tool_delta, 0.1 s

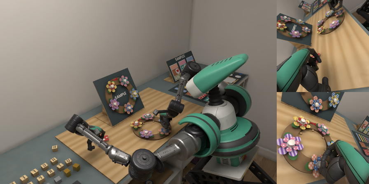R 132 771 1067, 0 100 0, -28 0 96, 0, tips 17 41 106, 20 50 107, 7 45 63, -10 43 56, -22 42 51. L -217 732 873, 1 100 2, -45 2 -89, 29, tips 16 -17 107, 16 -76 107, 7 -44 74, -9 -40 66, -21 -39 59. Base. Camera 829, -1 45 89, 100 2 0

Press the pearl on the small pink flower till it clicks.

R525502496500500487500t504520486i504482486m500500501r500500500l500500500 L499500501500500500499t499500500i500500500m500500499r500500500l500500500 B500500500
